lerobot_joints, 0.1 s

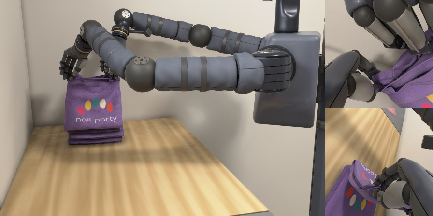R joints 102 3 -84 41 121 -82 -81, 638 44 1030, 28 3 -96, -42 90 -9, 0, tips 16 43 123, 21 59 125, 4 53 125, -13 51 122, -28 53 109. L joints 88 24 -64 63 68 -62 -17, 757 132 1023, 36 13 -92, -67 73 -16, 0, tips 9 -44 121, 19 -54 126, 3 -57 126, -13 -47 122, -28 -49 109. Torso joints 587. Base. Camera -47 1233 1226, 38 -90 -23, -92 -38 -2
{"right_j1.pos": 102.0, "right_j2.pos": 3.2, "right_j3.pos": -83.9, "right_j4.pos": 41.0, "right_j5.pos": 120.8, "right_j6.pos": -82.4, "right_j7.pos": -80.7, "right_grip.pos": 0, "right_thumb_x.pos": 15.7, "right_thumb_y.pos": 42.9, "right_thumb_z.pos": 123.0, "right_index_x.pos": 21.1, "right_index_y.pos": 59.5, "right_index_z.pos": 125.3, "right_middle_x.pos": 4.4, "right_middle_y.pos": 53.5, "right_middle_z.pos": 124.9, "right_ring_x.pos": -12.6, "right_ring_y.pos": 51.2, "right_ring_z.pos": 122.0, "right_little_x.pos": -28.0, "right_little_y.pos": 53.2, "right_little_z.pos": 109.4, "left_j1.pos": 87.8, "left_j2.pos": 24.4, "left_j3.pos": -64.1, "left_j4.pos": 62.9, "left_j5.pos": 67.8, "left_j6.pos": -61.7, "left_j7.pos": -17.2, "left_grip.pos": 0, "left_thumb_x.pos": 8.7, "left_thumb_y.pos": -44.4, "left_thumb_z.pos": 121.3, "left_index_x.pos": 19.2, "left_index_y.pos": -54.0, "left_index_z.pos": 125.7, "left_middle_x.pos": 3.5, "left_middle_y.pos": -57.0, "left_middle_z.pos": 126.4, "left_ring_x.pos": -12.7, "left_ring_y.pos": -47.4, "left_ring_z.pos": 121.9, "left_little_x.pos": -27.8, "left_little_y.pos": -49.0, "left_little_z.pos": 109.5, "t1.pos": 586.9, "forward.pos": 0.0, "left.pos": 0.0, "turn_left.pos": 0.0}

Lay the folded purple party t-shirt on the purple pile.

{"right_j1.pos": 101.8, "right_j2.pos": 3.4, "right_j3.pos": -84.1, "right_j4.pos": 40.9, "right_j5.pos": 120.3, "right_j6.pos": -82.3, "right_j7.pos": -80.7, "right_grip.pos": 0, "right_thumb_x.pos": 16.9, "right_thumb_y.pos": 52.8, "right_thumb_z.pos": 118.8, "right_index_x.pos": 20.7, "right_index_y.pos": 50.6, "right_index_z.pos": 122.1, "right_middle_x.pos": 4.6, "right_middle_y.pos": 49.8, "right_middle_z.pos": 123.1, "right_ring_x.pos": -12.6, "right_ring_y.pos": 52.0, "right_ring_z.pos": 121.9, "right_little_x.pos": -28.0, "right_little_y.pos": 53.2, "right_little_z.pos": 109.4, "left_j1.pos": 87.8, "left_j2.pos": 23.7, "left_j3.pos": -64.4, "left_j4.pos": 62.2, "left_j5.pos": 67.1, "left_j6.pos": -61.2, "left_j7.pos": -16.9, "left_grip.pos": 0, "left_thumb_x.pos": 19.0, "left_thumb_y.pos": -68.1, "left_thumb_z.pos": 109.6, "left_index_x.pos": 19.7, "left_index_y.pos": -35.3, "left_index_z.pos": 116.9, "left_middle_x.pos": 4.8, "left_middle_y.pos": -44.9, "left_middle_z.pos": 120.6, "left_ring_x.pos": -12.7, "left_ring_y.pos": -48.0, "left_ring_z.pos": 121.9, "left_little_x.pos": -27.6, "left_little_y.pos": -49.8, "left_little_z.pos": 109.5, "t1.pos": 586.9, "forward.pos": 0.0, "left.pos": 0.0, "turn_left.pos": 0.0}
